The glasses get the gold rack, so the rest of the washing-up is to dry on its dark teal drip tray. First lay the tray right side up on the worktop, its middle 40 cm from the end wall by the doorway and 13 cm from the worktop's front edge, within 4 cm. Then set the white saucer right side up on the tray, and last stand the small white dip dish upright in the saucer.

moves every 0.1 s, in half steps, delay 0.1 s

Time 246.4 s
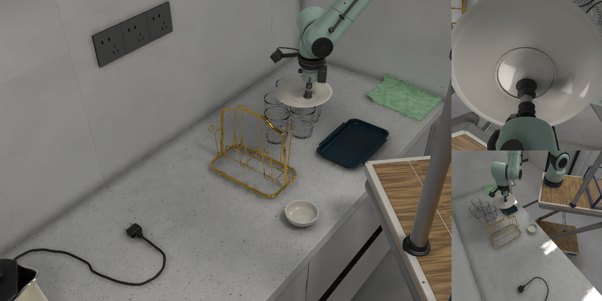C539 R546685530498600500516500599000e608567508

R580556528500500497500
R577560526e507518529
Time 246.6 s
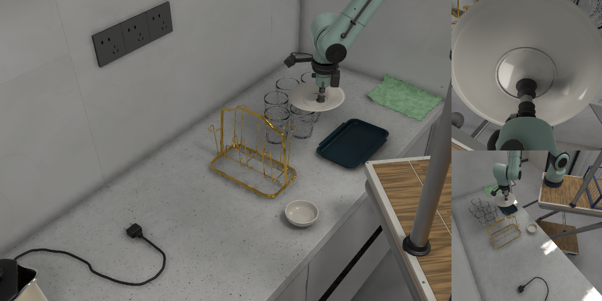C539 R555691533499600500516500599000e610567509

R573566528
R570568531
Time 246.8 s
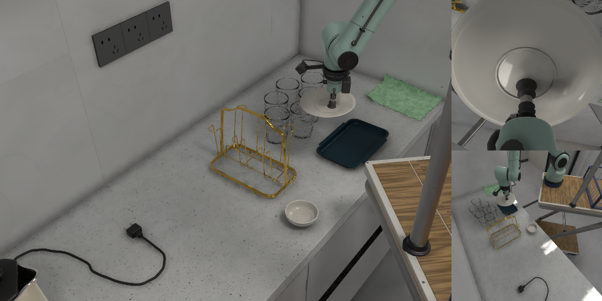C539 R563699536500600500516500599000e611569513

R566568530
R565570531
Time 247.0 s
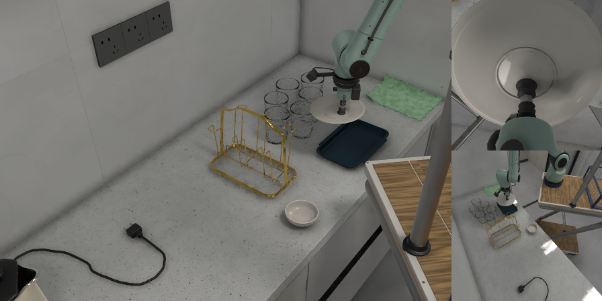C539 R571707540500600500516500599000e610572516

R561574533
R552576531
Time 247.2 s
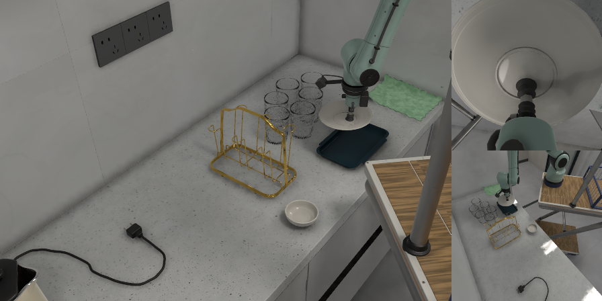C539 R578715543500600500516500599000e607576519

R543576527
R529564518
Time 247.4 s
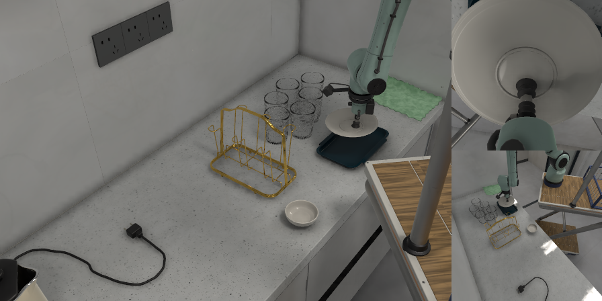C539 R583724547500600500516500599000e602582522

R514546508
R505524504501500498500
